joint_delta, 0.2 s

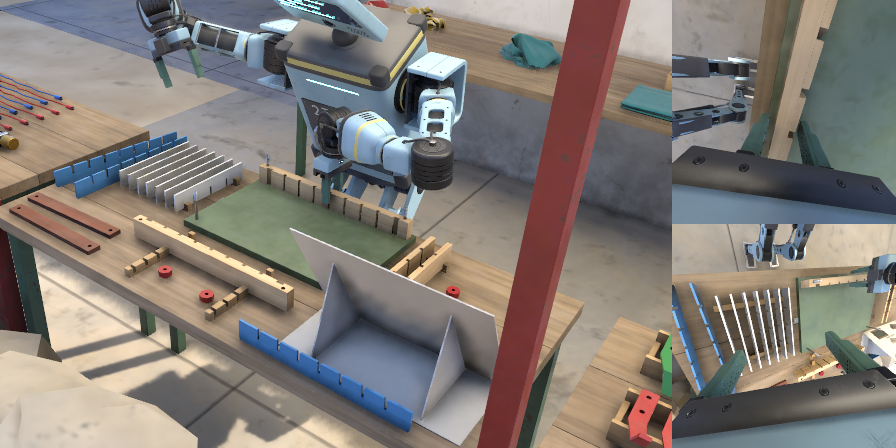R joints 122 81 -62 115 -54 101 -141, 371 -347 269, 0 44 -90, -10 90 43, 110. L joints 112 32 -93 139 82 -90 16, 301 104 37, 0 0 -100, 100 -2 0, 40. Torso joints 391. Base. Camera 1728 1021 960, -73 -46 -51, -56 83 5

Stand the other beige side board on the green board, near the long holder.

L504500504501507498501500
